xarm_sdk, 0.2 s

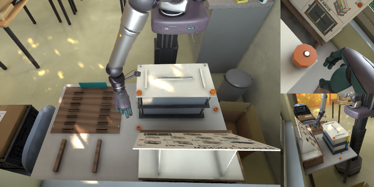R 473 -236 167, 0 -1 -100, 96 28 0, 32, tips 15 23 124, 23 70 125, 6 71 125, -10 40 66, -22 39 60. Base. Camera 890 -114 917, -57 -7 -82, -3 100 -6
arm.set_servo_cartesian([473.4, -236.4, 167.2, -179.8, 0.4, 106.1])
arm.set_gripper_position(287)
arm.move_thumb(15.2, 23.2, 124.3)
arm.move_index(23.3, 70.2, 125.0)
arm.move_middle(6.4, 70.9, 125.4)
arm.move_ring(-10.2, 40.2, 65.8)
arm.move_little(-21.7, 38.6, 59.6)
base.move(0.0, 0.0, 0.0)

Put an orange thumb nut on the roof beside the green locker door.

arm.set_servo_cartesian([469.7, -222.0, 128.5, -180.0, -0.1, 133.6])
arm.set_gripper_position(285)
arm.move_thumb(15.4, 22.7, 124.2)
arm.move_index(23.2, 70.9, 125.5)
arm.move_middle(6.3, 71.4, 125.4)
arm.move_ring(-10.3, 40.1, 65.7)
arm.move_little(-21.4, 38.6, 59.7)
base.move(0.0, -0.1, 0.0)
